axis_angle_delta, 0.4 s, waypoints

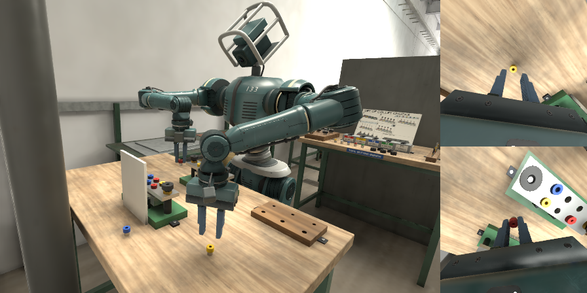R 349 -78 120, 0 0 -100, -71 71 0, 18. L 515 288 69, 0 0 -100, 50 -87 0, 31. Base. Camera 854 651 402, -68 -69 -25, -72 69 5

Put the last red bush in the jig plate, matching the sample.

right position: -7.2 5.5 3.0; rotation: -0.55 0.81 -0.19 0.3; gripper: 0.0
left position: 0.0 0.1 -0.1
base: -0.1 0.0 0.0
